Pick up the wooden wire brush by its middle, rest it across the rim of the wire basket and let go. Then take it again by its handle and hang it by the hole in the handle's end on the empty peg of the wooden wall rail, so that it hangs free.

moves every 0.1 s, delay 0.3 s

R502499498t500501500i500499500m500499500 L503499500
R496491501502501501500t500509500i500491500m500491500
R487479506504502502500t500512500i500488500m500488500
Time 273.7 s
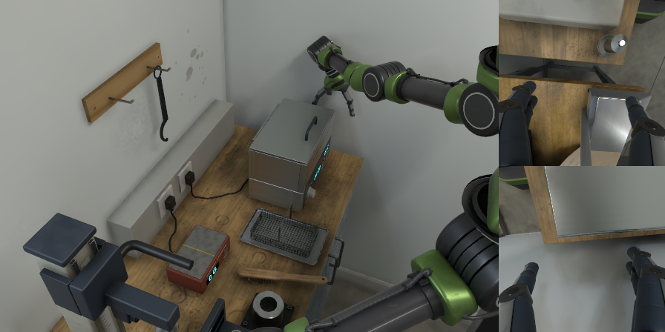C542 R578739604500600500408500539126t500425646i512574647m488574647e598668534 L444740291500600500592500461126t500575645i512426647m488426647e508668324

R475466510506504503500t500511500i500489500m500489500
R463456510508507504500t500510499i500490499m500490499
R454454506509510506500t500511500i500489500m500489500e478450503
R447456500510512507500t500511500i500489500m500489500e476463497
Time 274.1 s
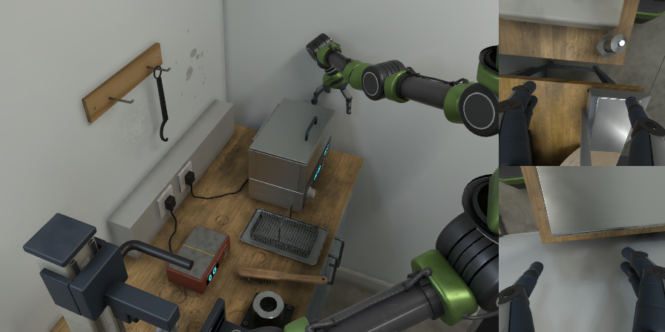C542 R574734606498600503409497541109t500436646i512562647m488562647e597664535 L444740291500600500592500461126t500575645i512426647m488426647e508668324

R442462492509513507500t500512500i500488500m500488500e475472492
R439468485508515508500t500511500i500489500m500489500e473481489
R437476479507517508500t500505500i500496500m500496500
R436482473505518508500t500508500i500494500m500494500
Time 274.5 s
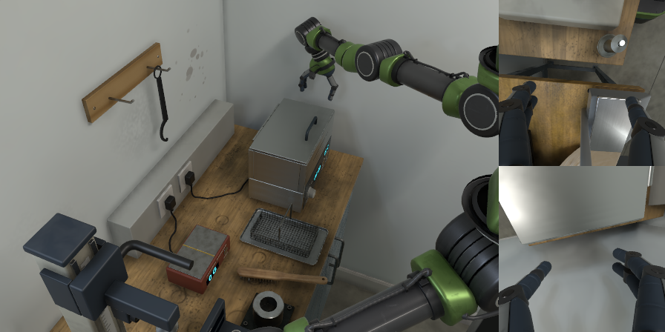C542 R559722608494599513414488550087t500447646i512552647m488552647e591652535 L444740291500600500592500461126t500575645i512426647m488426647e508668324

R437488467504519508500t500503500
R439492463502519507500t500507499i500494499m500494499e474494481
R442497459501519507500t500518497i500485498m500485498e474498482
R444501455499519506500t500506500i500496500m500496500e476505478
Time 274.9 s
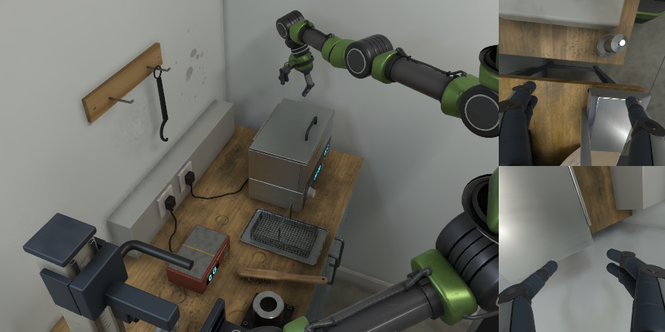C542 R535714600488597523429475566068t500457646i512542647m488542647e581647529 L443740291500600500592500461126t500575645i512426647m488426647e508667324

R447504452498519506500t500497501i500502501m500502501e476505478 Le498496501
R449507449497519505500t500490501i500507501m500507501e477500477
R452508447497519504500e477505477 Le498491501
R454510445497519504500e477507477
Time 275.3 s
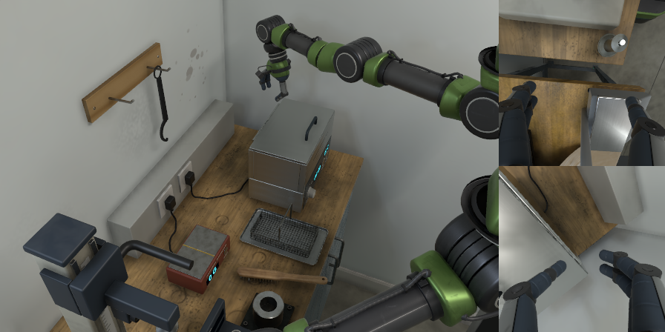C542 R515714587487596526446471579052t500466645i512535646m488535646e572647523 L443740291500600500592500461126t500575645i512426647m488426647e509670324

R456512443496518503500t500499500e480510474
R458512442496517503500e481519473 Le499495501
R462512440496516503500
R465512438496515503500
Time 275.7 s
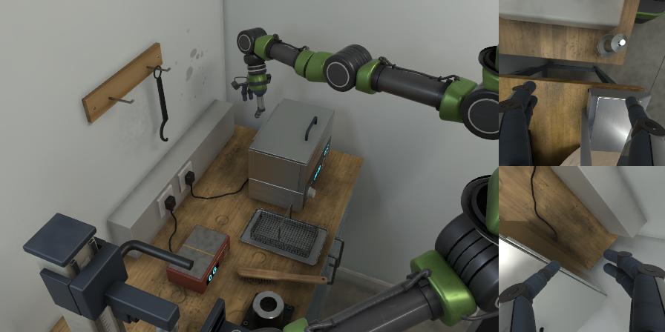C542 R499717569489596526466472590064t500459645i512540647m488540647e565649515 L443740291500600500592500461126t500575645i512426647m488426647e508668324

R470512436497515504500
R474512434497514504500
R480513432497513504500
R484513431497511504500
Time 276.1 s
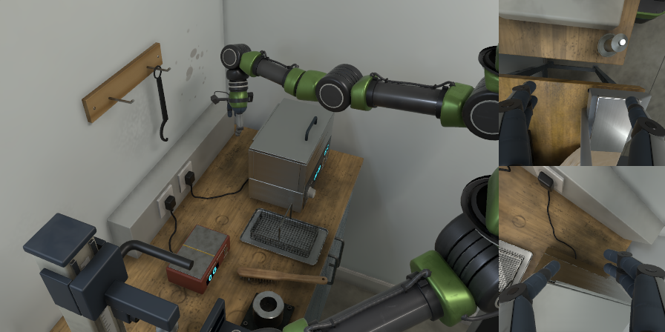C542 R487721552490597524481475595064t500459645i512540647m488540647e561658507 L443740290500600500592500461126t500575645i512426647m488426647e508668324

R491514430497510504500
R497515430497509503500
R504516430496508503500
R510518431496507503500
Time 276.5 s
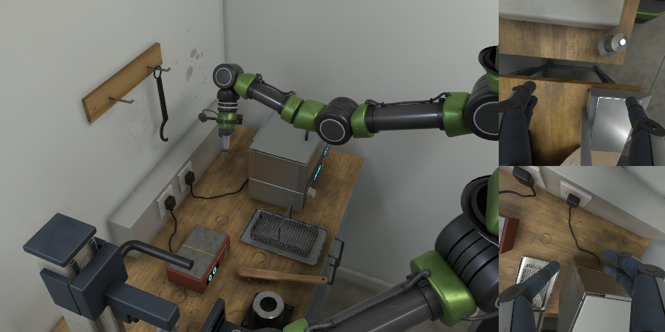C542 R480725530490597523496477597064t500459645i512540647m488540647e561676495 L443740290500600500592500461126t500575645i512426647m488426647e508668324

R516520432495506502500
R521522434495505501500
R525524436495504500500
R528526439495503499500
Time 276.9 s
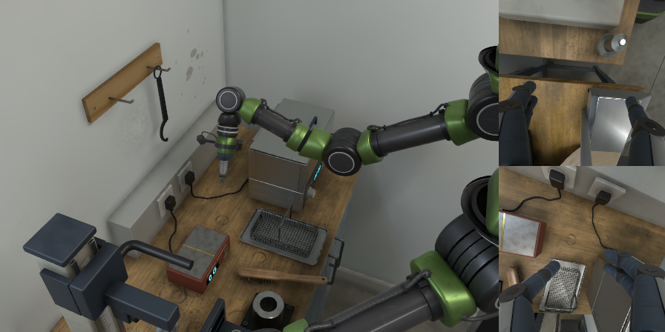C542 R481731506488597520506481598064t500459645i512540647m488540647e566692483 L443740290500600500592500461126t500575645i512426647m488426647e508668324

R531528441494502499500
R534528443494501498500
R538529445494501497500
R540530447494501497500
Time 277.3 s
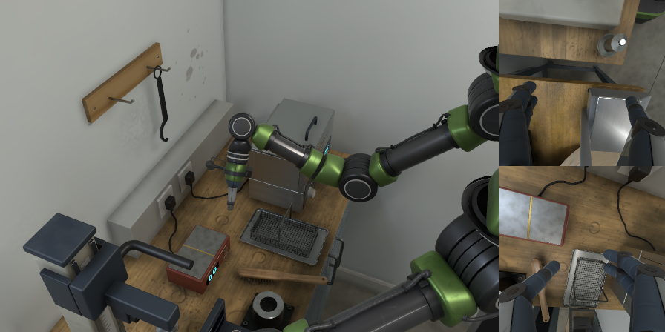C542 R490740483490598514511487599064t500459645i512540647m488540647e578708470 L443740290500600500592500461126t500575645i512426647m488426647e508668324

R542531449494501496500
R544531451494500496500
R545531454494500495500
R545531458494500495500
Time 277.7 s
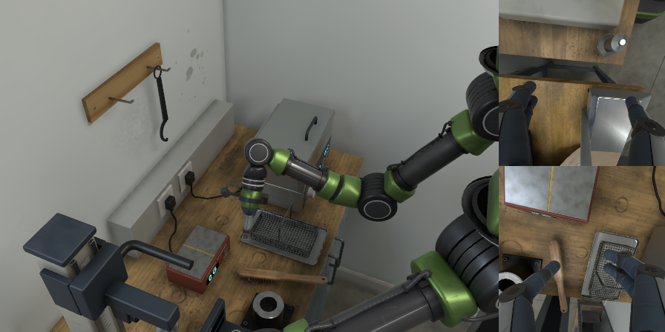C542 R501749467492599509512492599064t500459645i512540647m488540647e588716464 L443740290500600500592500461126t500575645i512426647m488426647e508668324

R539531465495500496500
R531531474496500497500
R521525484
R512516492
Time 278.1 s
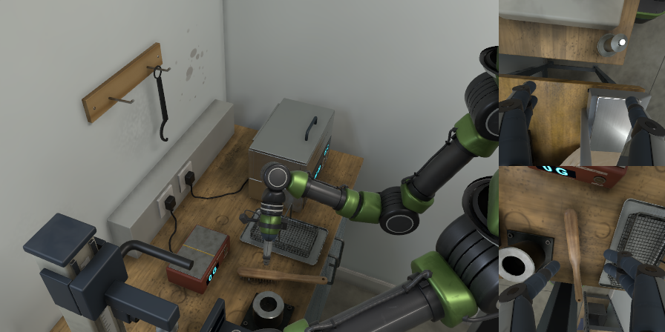C542 R517761450498600502511498599064t500459645i512540647m488540647e604724457 L443740290500600500592500461126t500575645i512426647m488426647e508668324

hold
hold
hold
hold
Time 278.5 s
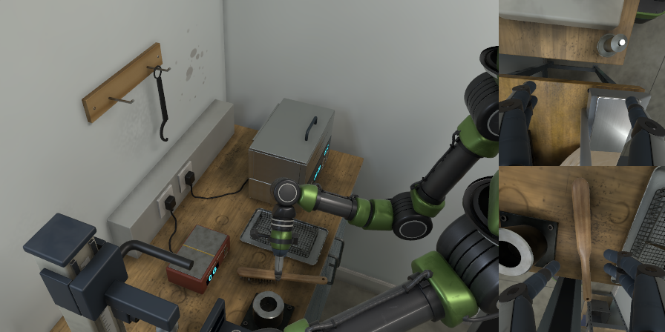C542 R522767446500600500511500599064t500459645i512540647m488540647e610726456 L443740290500600500592500461126t500575645i512426647m488426647e508668324

hold
hold
R502498501
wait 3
R500512503t500505500i500495500m500495500
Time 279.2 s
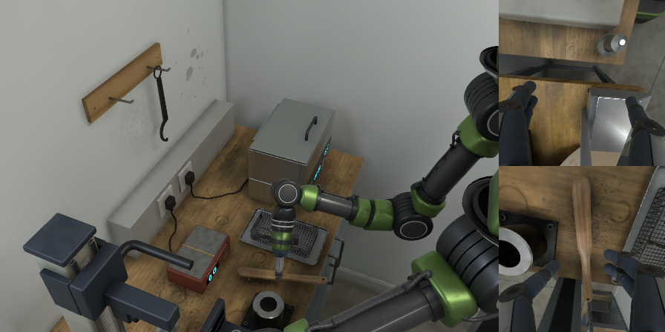C542 R523767446500600500511500599064t500459645i512540647m488540647e610726456 L443740290500600500592500461126t500575645i512426647m488426647e508668324

R498524505500501500500t500510500
R497533506t500505500i500495500m500495500
R497533505t500505500i500495500m500495500
R499528503500501500500t500503500i500495500m500495500
R500522502t500501500i500499500m500499500
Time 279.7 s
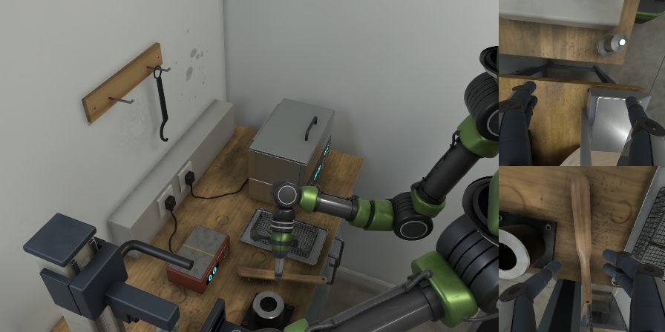C542 R522770447500600500512500599057t500462646i512537647m488537647e610726456 L443740290500600500592500461126t500575645i512426647m488426647e508668324

R501514501t500508498i500494499m500494499
Rt500502500i500497500m500497500
Rt500507499i500494499m500494499
Rt500498501i500500501m500500501
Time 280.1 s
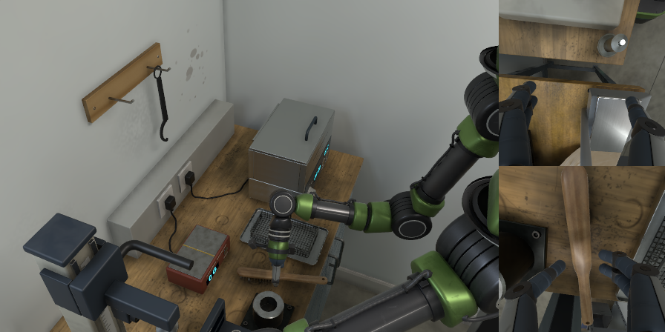C542 R521780448501600500513500599048t500467646i512533647m488533647e610726457 L443740290500600500592500461126t500575645i512426647m488426647e508668324

Ri500501500m500501500
hold
Rt500505500i500495500m500495500
Rt500505500i500495500m500495500
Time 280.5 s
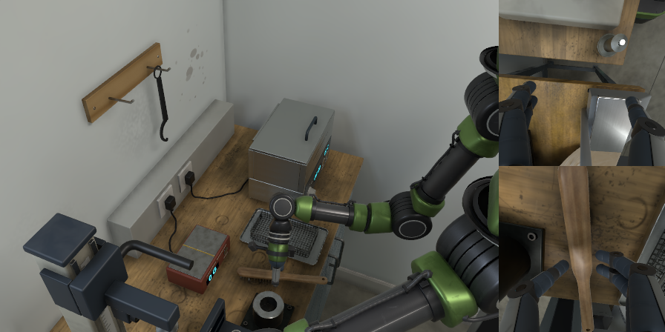C542 R521782448500600500513500599040t500472645i512529647m488529647e610726457 L443740290500600500592500461126t500575645i512426647m488426647e508668324

Rt500505500
Rt500505500i500495500m500495500
Rt500505500i500495500m500495500
Rt500505500i500495500m500495500
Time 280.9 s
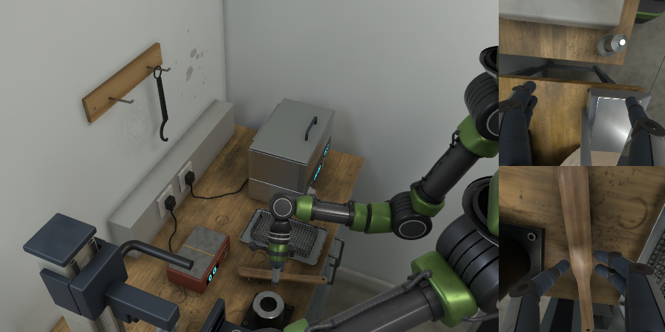C542 R521782448500600500513500599035t500474645i512526647m488526647e610726457 L443740290500600500592500461126t500575645i512426647m488426647e508668324

Rt500502500i500495500m500495500
Rt500499500i500500499m500495500
Rt500506498i500495499m500496499
Rt500518493i500488496m500489496
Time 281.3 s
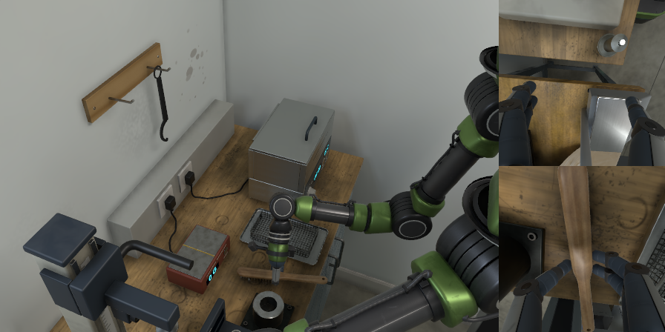C542 R521782448500600500513500599027t500478646i512522647m488521647e610726457 L443740290500600500592500461126t500575645i512426647m488426647e508668324

Rt500527488i500480493m500483493
Rt500528487i500479492m500480492
R501493501499501501500t500526488i500478492
R501484501498502502500m500479491
R500477503495505505500
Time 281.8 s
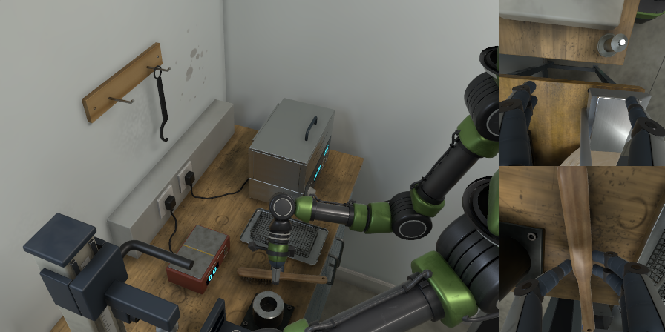C542 R521782448500600500513500599023t500480645i512521647m488520647e610726457 L443740290500600500592500461126t500575645i512426647m488426647e508668324

R499476506492510508500i500478491
R498478509490514511500
R498481510488516512500
R498483510488516513500
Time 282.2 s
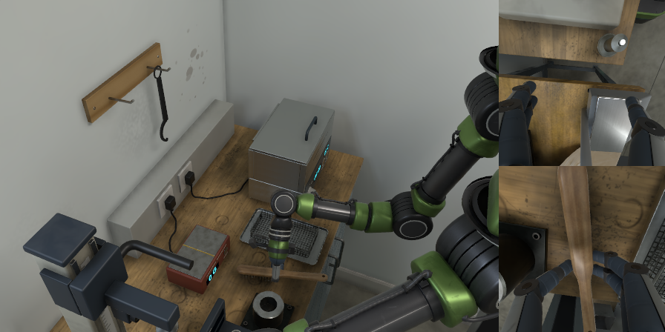C542 R521778448497600497516503599023t500480644i512521647m488520646e612726457 L443740290500600500592500461126t500575645i512426647m488426647e508668324

R499485510487517513500
R499485510487517514500
R499485510487517514500
R499486510488517514500
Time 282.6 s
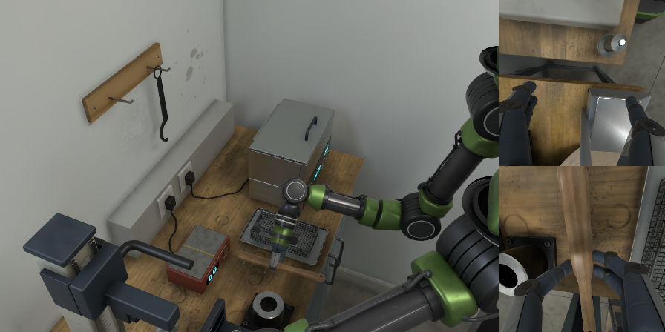C542 R519772451485598487530517594023t500480644i512521646m488520646e618728457 L443740290500600500592500461126t500575645i512426647m488426647e508668324

R499486510488517514500
R499487509488517513500
R498487510488518513500
R498488509488518513500
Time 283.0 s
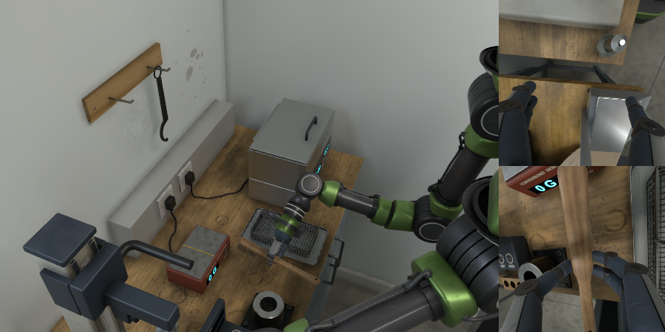C542 R518767454467592477543536583023t500480644i512521646m488520646e627729456 L443740290500600500592500461126t500575645i512426647m488426647e508668324

R498489510488518513500
R498489509489519513500
R497489510489519513500
R497489510490520513500
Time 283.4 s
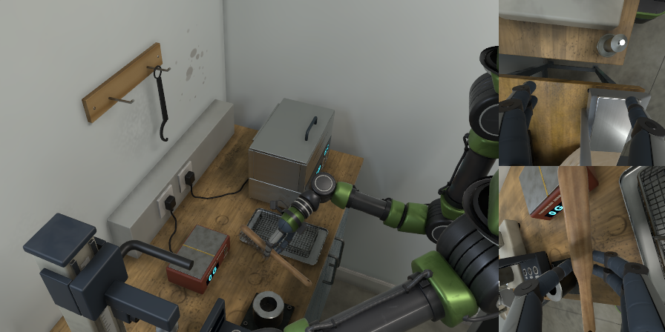C542 R516763456450582473552554567023t500480644i512521646m488520646e635729454 L444740290500600500592500461126t500575645i512426647m488426647e508668324

R496489510490520512500
R495489510491521511500
R494490510492522509500
R494492511493523507500
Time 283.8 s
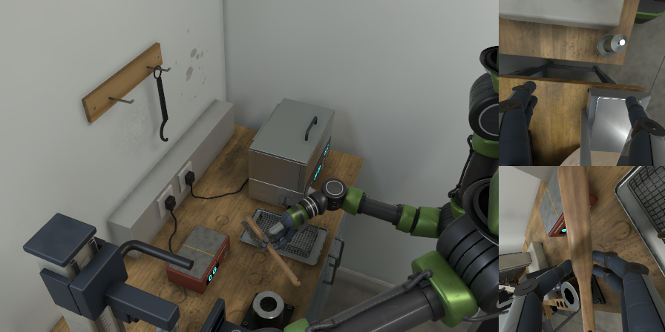C542 R514759460431569477555570545023t500480644i512521646m488520646e645729451 L444740290500600500592500461126t500575645i512426647m488426647e508668324

R493494512494524505500
R492496512496525502500
R491498512497525500500t500524489
R491500512499525497500
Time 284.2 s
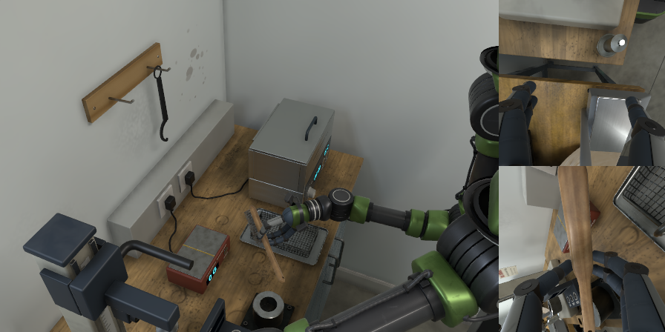C542 R512756463422561487556578526023t500480644i512521646m488520646e648728450 L444740290500600500592500461126t500575645i512426647m488426647e508668324

R492501511500524495500
R491501511500524492500
R491500511500523490500
R491501512499522488500
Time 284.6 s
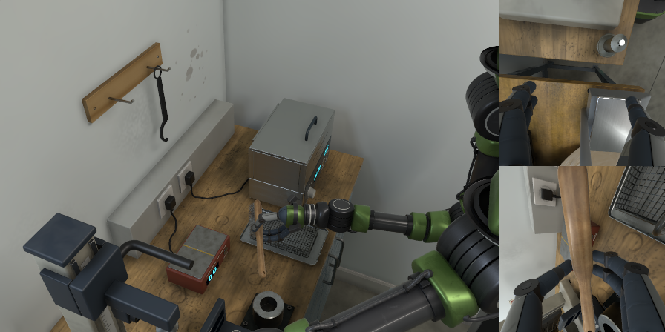C542 R508755468421560510561579504023t500480644i512521646m488520646e648729452 L444740291500600500592500461126t500575645i512426647m488426647e508668324

R491501512498521486500
R491501513497519483500
R491502514495516481500
R493504515494513480500
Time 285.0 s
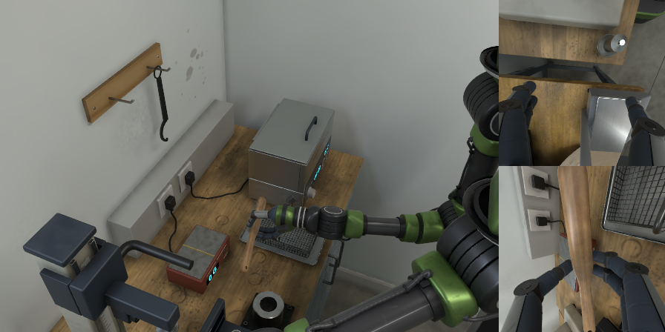C542 R505756471431567527567573490023t500480644i512521646m488520646e642729454 L444740291500600500592500461126t500575645i512426647m488426647e508668324

R495505517493511479500
R499506519493510478500
R503508522492509477500
R508510524491508478500
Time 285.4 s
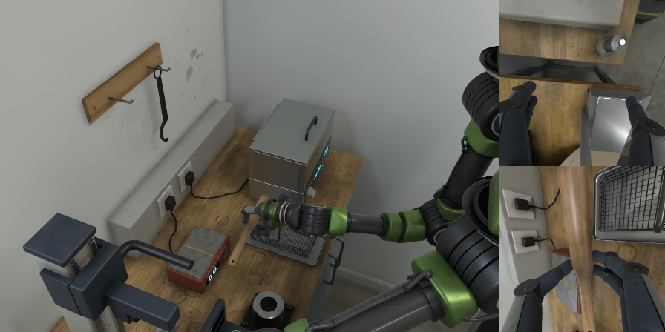C542 R502758477455582536578556471023t500480644i512521646m488520646e625729454 L443740290500600500592500461126t500575645i512426647m488426647e508668324

R512512526491508478500
R516513528491507479500
R518513528490507479500
R518515526491506482500
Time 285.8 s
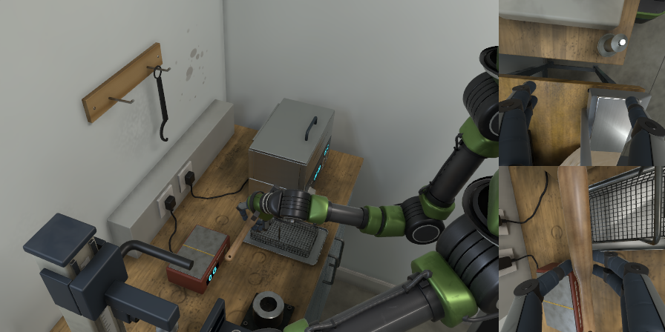C542 R502761483478592532585534460023t500480644i512521646m488520646e616727455 L443740290500600500592500461126t500575645i512426647m488426647e508668324

R517517521492505485500
R513515515494503489500t500524490m500478491
R508510508
hold
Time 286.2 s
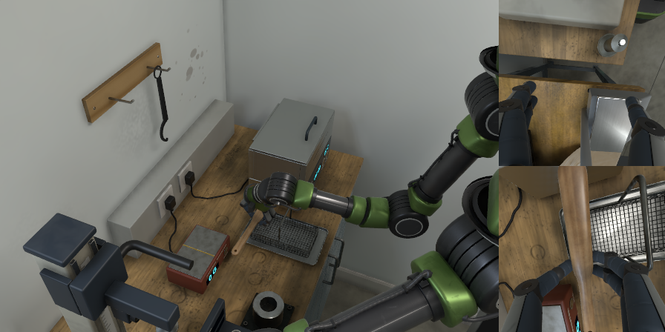C542 R508766491503597523587509451023t500480644i512521646m488520646e607725458 L443740290500600500592500461126t500575645i512426647m488426647e508668324

hold
hold
R502507500500501501500
R502514501
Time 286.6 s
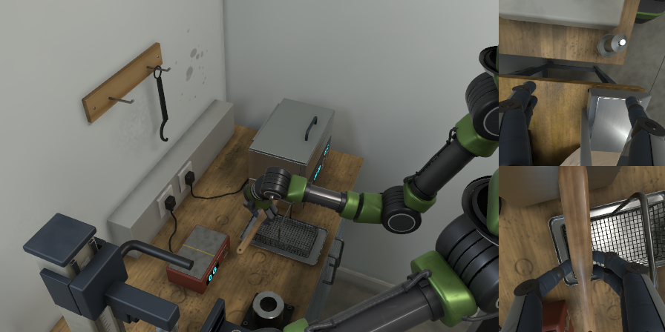C542 R511770495513598518586498448023t500480644i512521646m488520646e604724460 L443740290500600500592500461126t500575645i512426647m488426647e508668324

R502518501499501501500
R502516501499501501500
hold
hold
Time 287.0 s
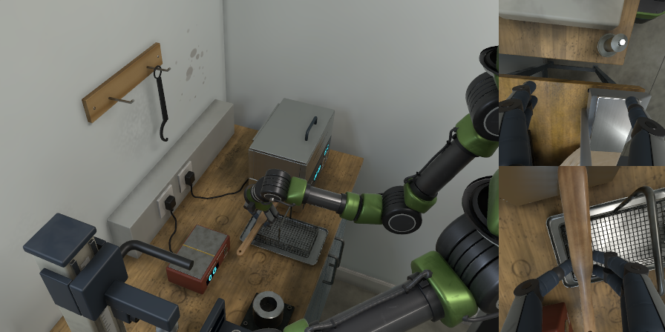C542 R511773495512598517585498448023t500480644i512521646m488520646e604724460 L443740290500600500592500461126t500575645i512426647m488426647e508668324

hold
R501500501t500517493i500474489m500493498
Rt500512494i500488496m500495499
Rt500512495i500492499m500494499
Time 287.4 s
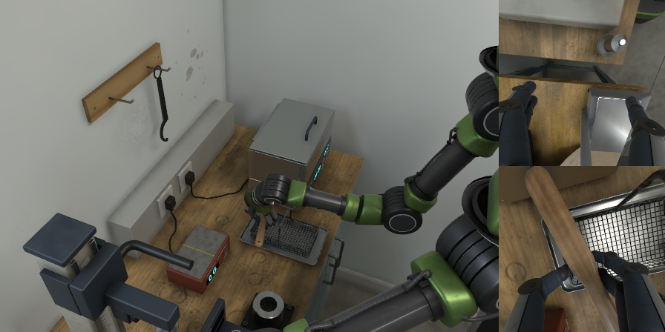C542 R511776495512598517585499447002t500491641i512517645m488503640e605724460 L443740290500600500592500461126t500575645i512426647m488426647e508668324

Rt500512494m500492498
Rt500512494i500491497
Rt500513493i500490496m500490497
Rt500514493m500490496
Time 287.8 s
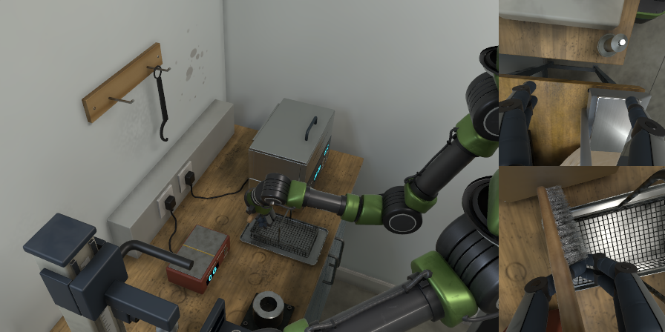C542 R511776495512598517585499447000t500498639i512504642m488503641e604724460 L443740290500600500592500461126t500575645i512426647m488426647e508668324

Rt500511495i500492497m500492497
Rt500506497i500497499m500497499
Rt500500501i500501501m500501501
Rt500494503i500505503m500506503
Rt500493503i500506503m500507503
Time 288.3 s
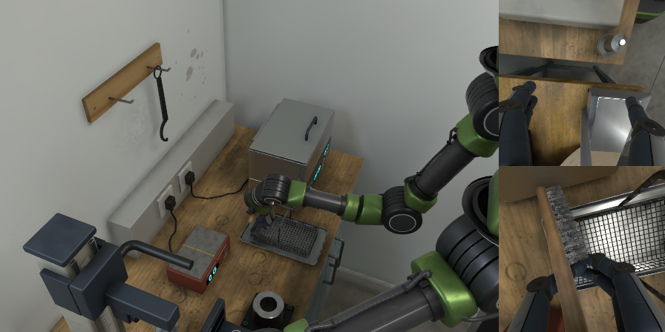C542 R511776495512598517585499447000t500498641i512504643m488503642e604724460 L443740290500600500592500461126t500575645i512426647m488426647e508668324

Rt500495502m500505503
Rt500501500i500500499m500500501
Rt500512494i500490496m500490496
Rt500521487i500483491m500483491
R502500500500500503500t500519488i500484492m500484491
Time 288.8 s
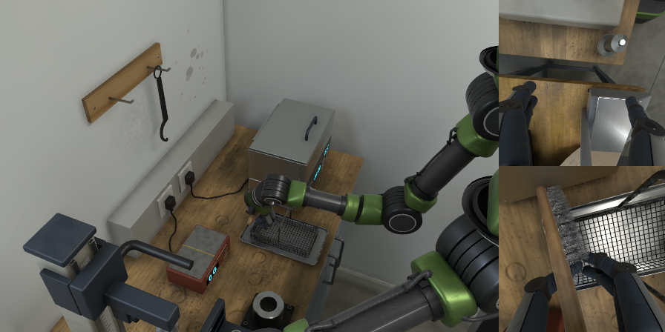C542 R511776495512598517585499447000t500492644i512509646m488509646e604724460 L443740290500600500592500461126t500575645i512426647m488426647e508668324

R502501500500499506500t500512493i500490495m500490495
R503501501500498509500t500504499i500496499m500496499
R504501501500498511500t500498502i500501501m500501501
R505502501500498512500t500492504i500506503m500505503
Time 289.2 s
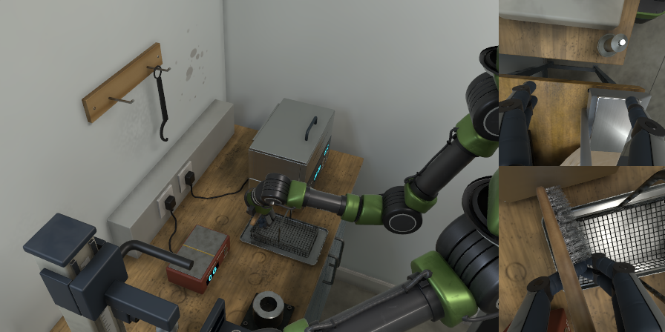C542 R511776495511598517585500447000t500500640i512503643m488503643e606724460 L443740290500600500592500461126t500575645i512426647m488426647e508668324

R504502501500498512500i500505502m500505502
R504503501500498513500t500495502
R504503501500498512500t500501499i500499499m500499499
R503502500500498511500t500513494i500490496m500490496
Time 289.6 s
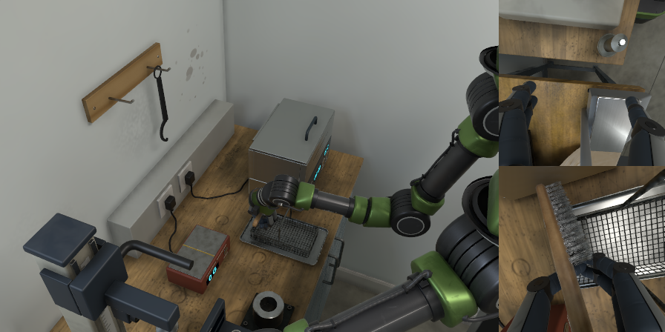C542 R511777495500599517586508449000t500497642i512505645m488505645e611726459 L443740290500600500592500461126t500575645i512426647m488426647e508668324

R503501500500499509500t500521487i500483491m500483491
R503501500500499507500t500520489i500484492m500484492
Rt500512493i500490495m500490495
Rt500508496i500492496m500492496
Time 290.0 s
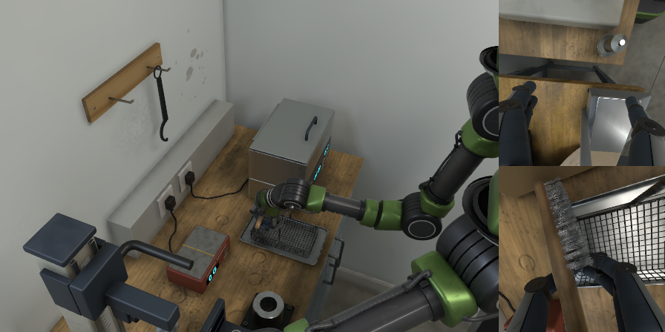C542 R512778495485598516585521451000t500497642i512505644m488505644e620728457 L443740290500600500592500461126t500575645i512426647m488426647e508668324

Rt500506498i500494498m500494498
R501499501t500502500i500497499m500497499
hold
Rt500501500i500498499m500498499
